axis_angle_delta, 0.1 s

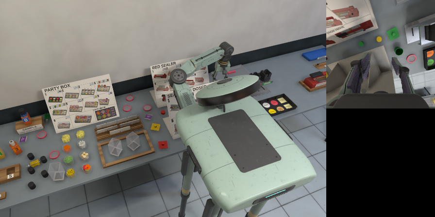R 643 -324 992, -1 1 -100, -33 -94 -1, 58. Base. Camera -471 485 2107, 65 -24 -72, -34 -94 0

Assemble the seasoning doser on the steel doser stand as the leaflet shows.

position: 0.0 0.1 0.0; rotation: -0.97 -0.09 0.24 0.1
base: 0.1 1.6 0.0
